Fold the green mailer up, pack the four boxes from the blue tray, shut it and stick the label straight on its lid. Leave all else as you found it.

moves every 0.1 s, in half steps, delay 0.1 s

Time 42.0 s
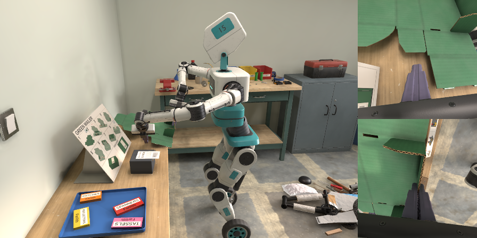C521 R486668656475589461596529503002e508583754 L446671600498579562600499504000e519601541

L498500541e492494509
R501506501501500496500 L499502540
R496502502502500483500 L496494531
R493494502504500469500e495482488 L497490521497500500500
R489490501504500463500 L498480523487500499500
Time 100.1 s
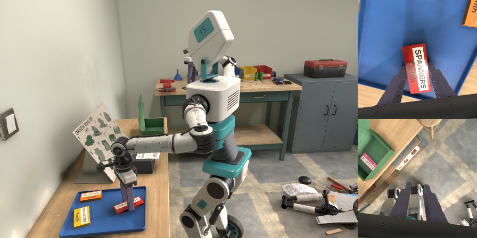C521 R519598679486599496576514563028e588570704 L446672457500600500448500585049e520595450

L500500500500500500490
L500500500500500500490
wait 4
L499454507500502500500
L499410516
L502398534500506500500e500494500
L503410554500508500500
L503440578501508499500
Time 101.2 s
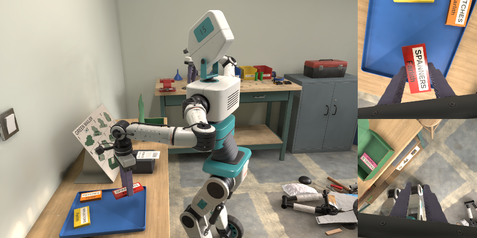C521 R519598679486599496576514563028e588570704 L446654463499600500450500587049e520594450

L504468598501508499500
L504482606501510499500
L506488607501508499500e452502500
L504492609503508500500e441504503
L503490610503508500500e431504505
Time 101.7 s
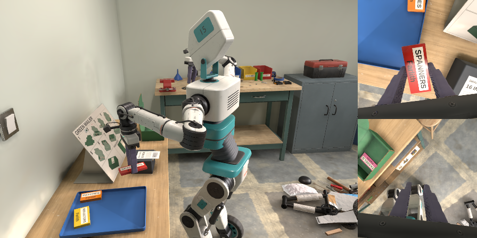C521 R519598679486599496576514563028e588570704 L447647489500600499457501590049e511592450

L506490610501508499500e417500511
L507492609500508500500e408502519
L507494609501508501500
L510494609503508500500
L513496608503508500500
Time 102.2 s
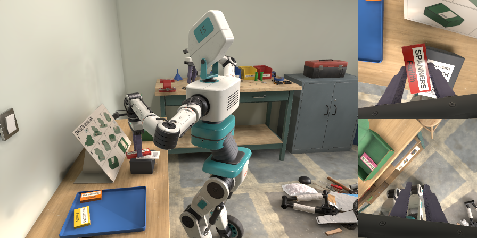C521 R518598679486599496576514563028e588570704 L449645519499600499464501593049e488593454

L516498608501508499500
L518500608501508499500
L520502607503508500500
L520504607503508500500e411502592
L523504606503508500500e416498602
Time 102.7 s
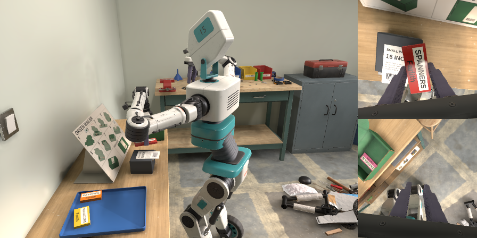C521 R518598679486599496576513563028e588570704 L454645549500600500471500596049e459594473

Re503498500 L523504606500508500500e427498612
L523504606500508500500e440500615
L523504606503508500500e452502616
L521504605503508500500e465502614
L516502608503508500500e476494616
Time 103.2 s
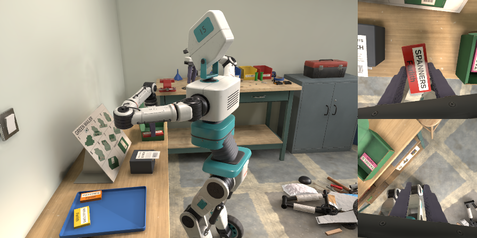C521 R518598679486599496576513563028e588570704 L461646578500600499478501598049e439594505

L509502610501508501500
L502500609501508501500
L497500608503508500500
L492500608503508500500
L489500608503508500500
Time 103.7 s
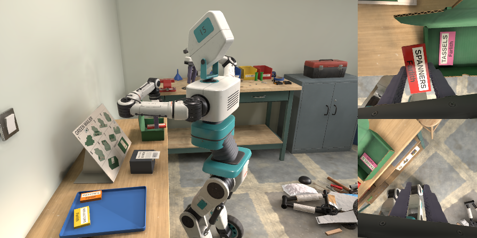C521 R518598679486599496576513563028e588570704 L463647608501600499485501599049e436593536

L489498608501508501500
L487498607503508503500
L477500606504508501500
L468508601503508500500
L465530584501508501500
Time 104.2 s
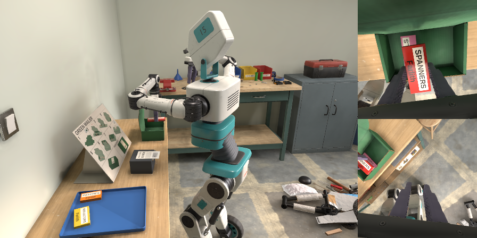C521 R519598679486599496576513563028e588570704 L459647637501600499493501600049e444592562

L467558564503506503500
L478584534e514534523
L489596509e501540501
L494582500
L497556497
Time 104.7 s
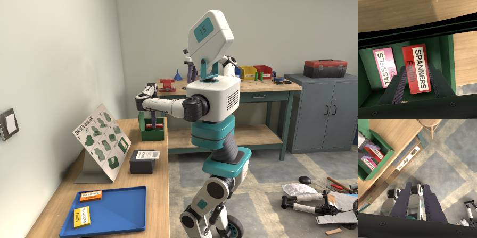C521 R518598679486599496576514563028e588570704 L454666648500600500496500600049e451598574

L499528499
hold
hold
hold
L500500500500500500513
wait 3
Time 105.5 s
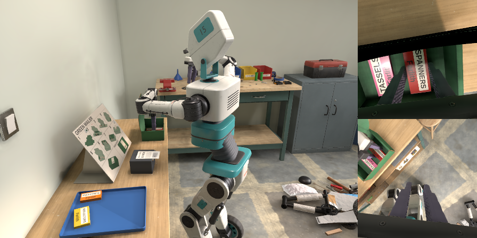C521 R518598679486599496576514563028e588570704 L454672648500600500496500600049e451603573

hold
hold
L500474500
L500428500
L503398494500502500500
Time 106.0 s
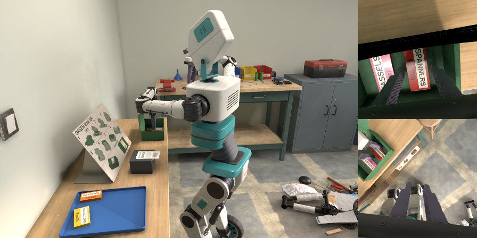C521 R518598679486599496576514563028e588570704 L454668648500600500496500600062e451602573

L509396481500504500500
L519420455500508500500e477458466
L531456423499512499500e464476441
L533482401499516499500
L524494393499518499500
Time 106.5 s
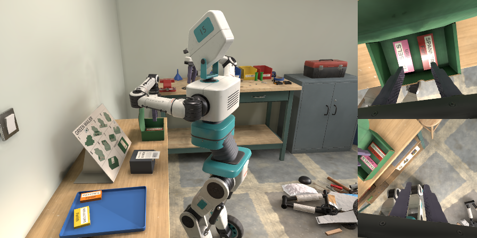C521 R519598679486599496576514563028e588570704 L459647636499600501504499600062e446591565

L515500390499518499500
L511502389497518497500
L510502388497518497500
L510504388497518497500
L505502386499518499500e496502397
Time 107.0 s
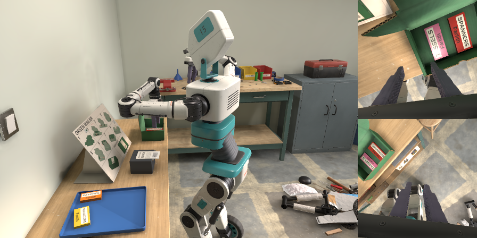C521 R518598679486599496576514563028e588570704 L462646606499600501521499598062e437593539

L500500387497516500500e501500388
L494500387496516499500e511502386
L487500389497518497500
L480498391499518499500
L479496389499518499500
